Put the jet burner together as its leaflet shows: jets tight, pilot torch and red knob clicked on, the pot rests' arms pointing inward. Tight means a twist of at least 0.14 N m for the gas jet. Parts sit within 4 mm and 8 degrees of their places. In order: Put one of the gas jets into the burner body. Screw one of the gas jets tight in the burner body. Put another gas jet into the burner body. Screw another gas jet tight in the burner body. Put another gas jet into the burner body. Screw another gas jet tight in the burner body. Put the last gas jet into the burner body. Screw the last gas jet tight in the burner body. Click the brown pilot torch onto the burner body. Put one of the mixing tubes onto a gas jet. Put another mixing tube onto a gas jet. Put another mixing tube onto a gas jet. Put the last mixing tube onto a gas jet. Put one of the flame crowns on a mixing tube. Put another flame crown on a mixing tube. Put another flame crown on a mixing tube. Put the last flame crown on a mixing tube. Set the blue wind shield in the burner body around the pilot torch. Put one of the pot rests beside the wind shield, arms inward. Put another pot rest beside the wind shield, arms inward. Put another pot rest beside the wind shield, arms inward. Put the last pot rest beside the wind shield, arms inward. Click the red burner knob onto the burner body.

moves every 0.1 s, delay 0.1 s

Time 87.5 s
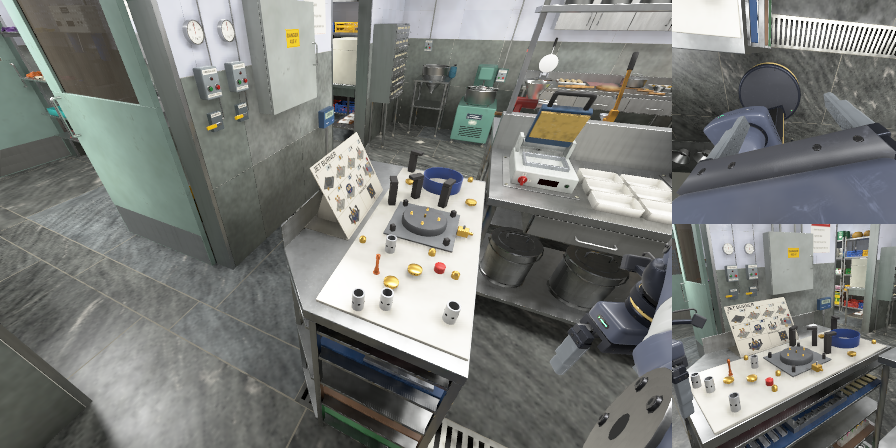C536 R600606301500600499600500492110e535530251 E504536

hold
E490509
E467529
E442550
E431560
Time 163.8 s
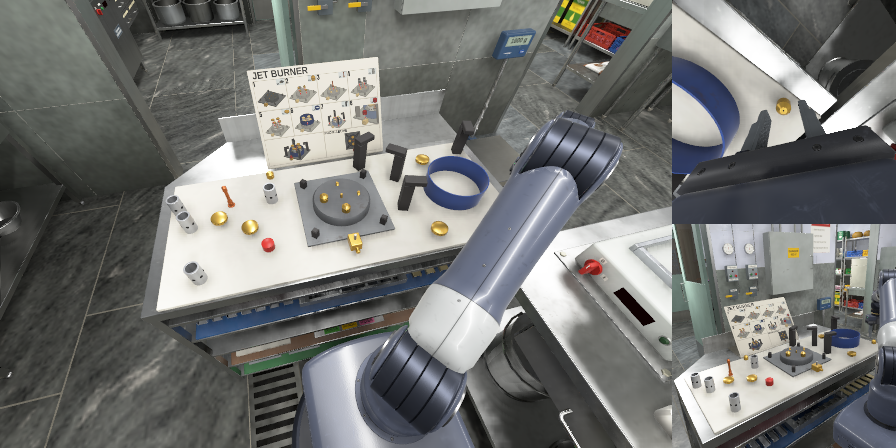C552 R632649385500600500592500462042e579562326 E486552

hold
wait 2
R498499500
hold
hold
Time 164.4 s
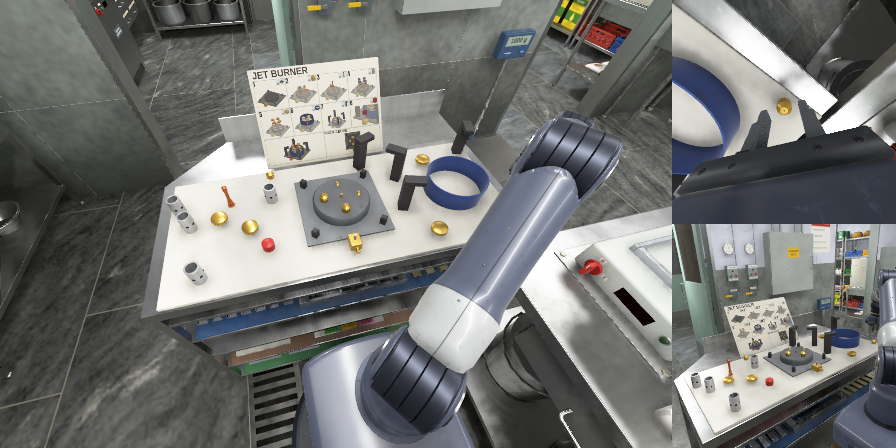C552 R632649385500600500592500462042e579562326 E486552

hold
R499500498
R498501496
R497504495
R497508496
R498514497
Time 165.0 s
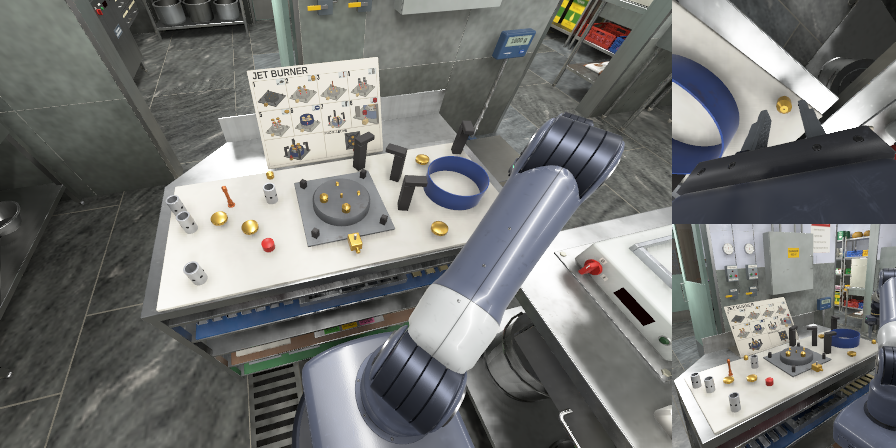C552 R631650384500600500592500462042e579561325 E486552

R499517498
R500514499
R500508500
hold
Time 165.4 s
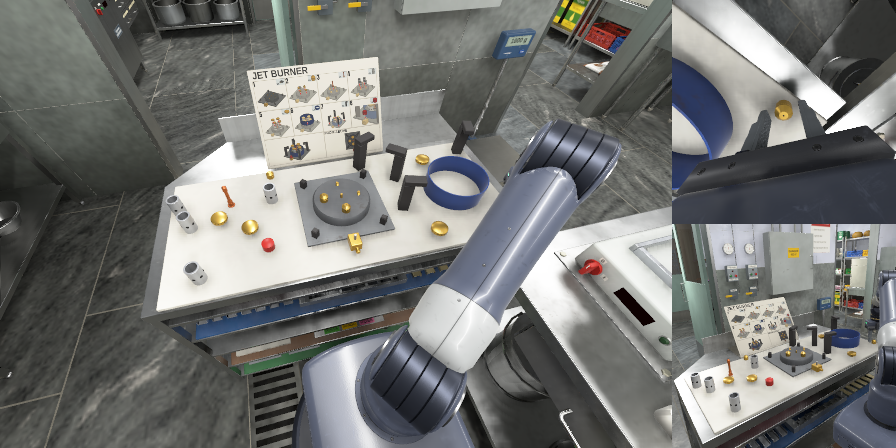C552 R631656384500600500592500462042e580563326 E486552

R499501499
R499500499500500500460
R499499499500500500460
R500499500500500500463
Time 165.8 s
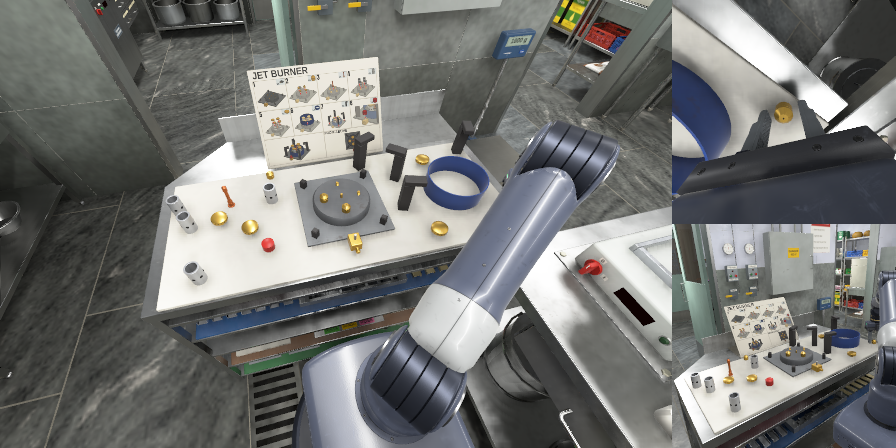C552 R631657384500600500592500462037e580564326 E486552

hold
hold
R499499499
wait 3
R499491499
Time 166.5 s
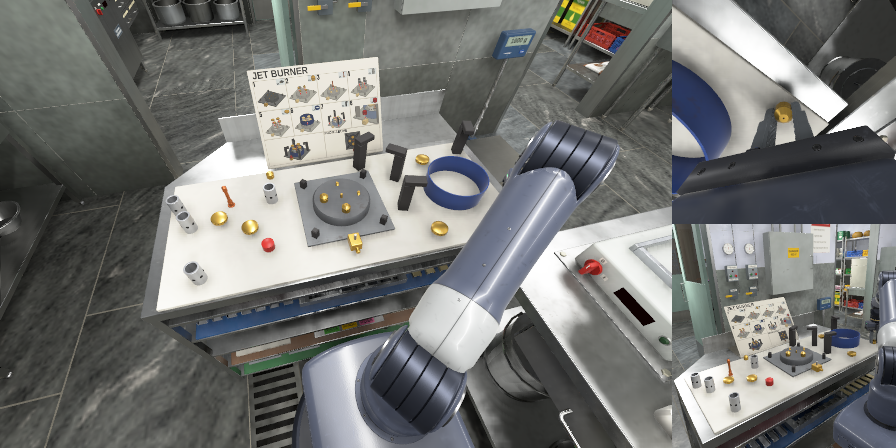C552 R631657384500600499592500462024e580564326 E486552

R498481499
R494466500
R488456501
R478452501500497500500
